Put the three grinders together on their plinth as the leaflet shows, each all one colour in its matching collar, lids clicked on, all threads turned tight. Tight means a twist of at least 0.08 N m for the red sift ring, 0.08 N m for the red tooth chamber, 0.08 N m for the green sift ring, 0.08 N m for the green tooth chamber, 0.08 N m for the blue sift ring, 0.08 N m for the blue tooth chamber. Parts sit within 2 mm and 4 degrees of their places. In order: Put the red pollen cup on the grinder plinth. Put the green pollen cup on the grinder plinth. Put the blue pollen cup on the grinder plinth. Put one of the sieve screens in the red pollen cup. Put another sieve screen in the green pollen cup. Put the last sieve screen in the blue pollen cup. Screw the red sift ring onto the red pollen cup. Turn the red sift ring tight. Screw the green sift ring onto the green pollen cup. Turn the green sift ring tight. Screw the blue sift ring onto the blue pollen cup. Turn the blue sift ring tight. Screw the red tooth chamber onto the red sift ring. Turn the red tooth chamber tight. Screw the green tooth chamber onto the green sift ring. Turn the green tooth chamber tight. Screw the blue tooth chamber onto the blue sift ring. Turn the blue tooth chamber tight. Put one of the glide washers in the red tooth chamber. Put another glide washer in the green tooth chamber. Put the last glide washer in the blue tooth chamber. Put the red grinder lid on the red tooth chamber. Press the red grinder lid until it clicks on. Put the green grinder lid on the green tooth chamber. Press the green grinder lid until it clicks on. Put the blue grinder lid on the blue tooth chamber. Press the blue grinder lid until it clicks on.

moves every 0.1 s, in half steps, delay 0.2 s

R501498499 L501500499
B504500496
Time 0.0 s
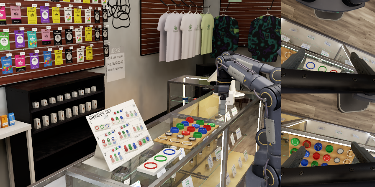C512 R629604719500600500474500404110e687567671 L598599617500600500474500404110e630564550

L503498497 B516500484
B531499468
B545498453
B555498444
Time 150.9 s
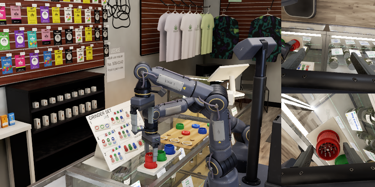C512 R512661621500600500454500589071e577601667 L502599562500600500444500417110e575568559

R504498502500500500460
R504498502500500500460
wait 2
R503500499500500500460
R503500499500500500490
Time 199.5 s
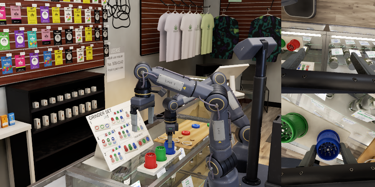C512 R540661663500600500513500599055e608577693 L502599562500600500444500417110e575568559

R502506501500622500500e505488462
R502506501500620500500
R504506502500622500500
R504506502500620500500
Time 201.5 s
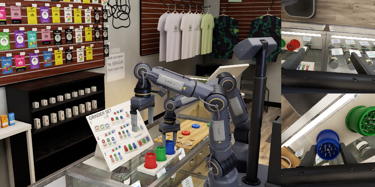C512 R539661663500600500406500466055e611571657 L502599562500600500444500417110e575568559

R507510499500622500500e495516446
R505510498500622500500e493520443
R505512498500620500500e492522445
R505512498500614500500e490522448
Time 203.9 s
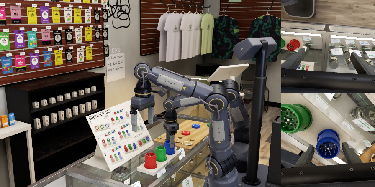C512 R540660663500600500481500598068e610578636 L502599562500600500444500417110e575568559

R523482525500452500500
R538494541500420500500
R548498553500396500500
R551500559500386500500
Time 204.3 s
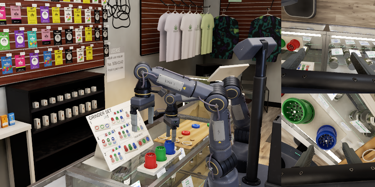C512 R542653665500600500465500594068e614574640 L502599562500600500444500417110e575568559

R554502562500380500500
R553510560500380500500e541478576
R555522561500378500500e538486572
R555540561500378500500
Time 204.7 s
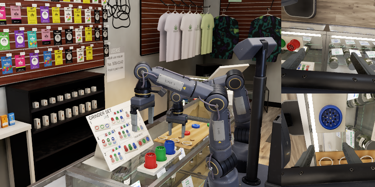C512 R552653677500600500409500542068e623567656 L502599562500600500444500417110e575568559

R552554562500380500500
R550556556500388500500
R546550552502398501500
R532532534502430501500
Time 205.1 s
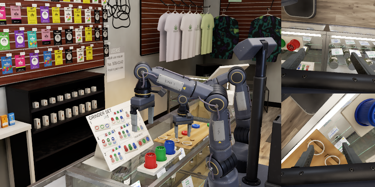C512 R562660689500600500409500459068e629565671 L502599562500600500444500417110e575568559

R520518519500458500500
R508506506500482500500
hold
hold
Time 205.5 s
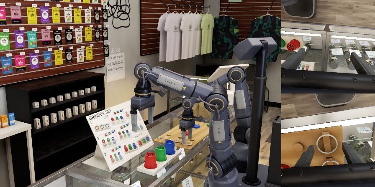C512 R569668697500600500443500418068e632565679 L502599562500600500444500417110e575568559

hold
hold
R504504502
R504510502
R504514502
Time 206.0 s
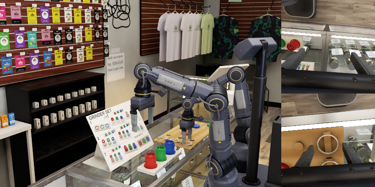C512 R569669697500600500445500417068e632565680 L502599562500600500444500417110e575568559

R502516501
R503514499
R503510499
hold
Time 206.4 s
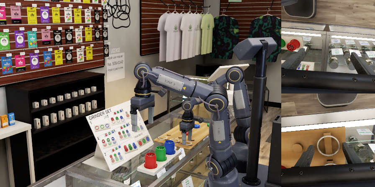C512 R569672698500600500445500417068e630566680 L502599562500600500444500417110e575568559

R502502501
hold
hold
R503498499500500500486
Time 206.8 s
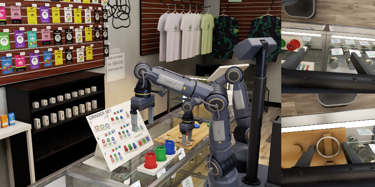C512 R569673698500600500445500417068e629566680 L502599562500600500444500417110e575568559

hold
hold
hold
hold
hold
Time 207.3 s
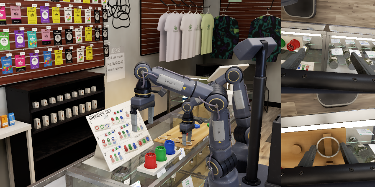C512 R569673697500600500445500417056e629566680 L502599562500600500444500417110e575568559

R502498501
R501490498
R497476492
R481446471
R464420446
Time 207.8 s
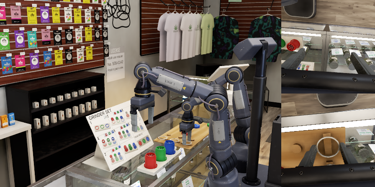C512 R569672697500600500445500417056e629566680 L502599562500600500444500417110e575568559

R442406420e498496463
R427406399e475500452
R421426389e456506445
R418450386
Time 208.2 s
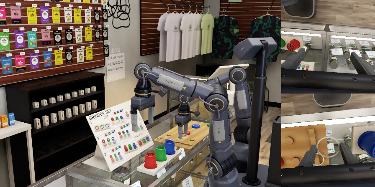C512 R560655685500600500445500417056e631565676 L502599562500600500444500417110e575568559

R417480388
R417498388
R419510388
R420514387
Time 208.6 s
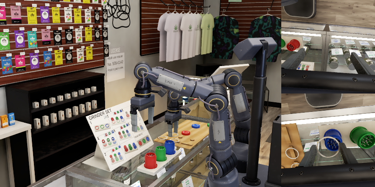C512 R542647662500600500445501417056e620567664 L502599562500600500444500417110e575568559

R419518388
R419520388
R424520397
R433516409
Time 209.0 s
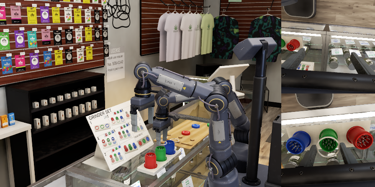C512 R525650638501600500445501417056e604577651 L502599562500600500444500417110e575568559

R453510437
R476506468
R492500489
hold
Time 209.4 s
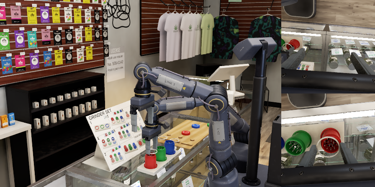C512 R513653622501600500445501417056e589591642 L501599562500600500444500417110e575568559

hold
hold
R502504501
R502510501
R504516502
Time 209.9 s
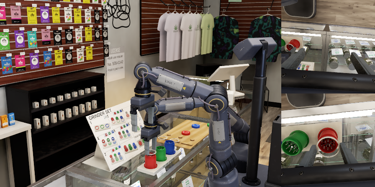C512 R512653621500600500445500417056e588593641 L502599562500600500444500417110e575568559

R504514502
R504512502
R502512501
R502510501
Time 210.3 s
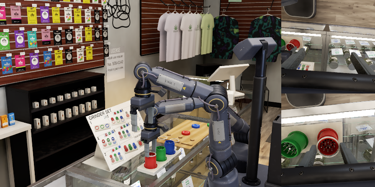C512 R512656621500600500445500417056e588593641 L502599562500600500444500417110e575568559

R503508499
R504504500
hold
hold
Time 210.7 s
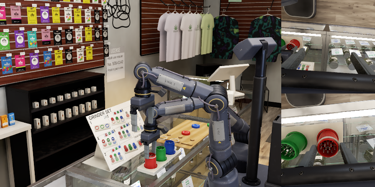C512 R512658621500600500445500417056e588593641 L502599562500600500444500417110e575568559

R504500502500500500512
hold
hold
hold
hold
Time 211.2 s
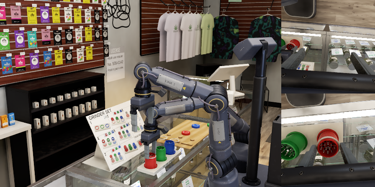C512 R512658621500600500445500417064e588593641 L502599562500600500444500417110e575568559

R503498499
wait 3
R504488502e501502494
R504476502
R504460504
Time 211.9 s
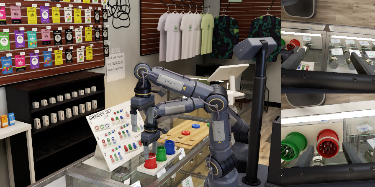C512 R512659621500600500445500417068e588593641 L502599562500600500444500417110e575568559

R508448515
R523458543
R537476574
R550492603
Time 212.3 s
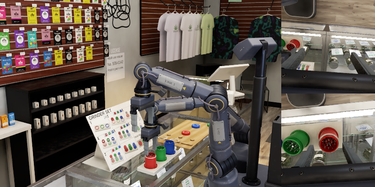C512 R512652622500600500445500417068e589592641 L502599562500600500444500417110e575568559

R557496620
R561498624
R562498627
R559498623e549464553
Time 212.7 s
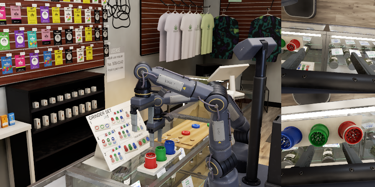C512 R521649641500600500445500417068e598580651 L502599562500600500444500417110e575568559

R560498626e548470553
R560500626e545474554
R560506626
R560528626
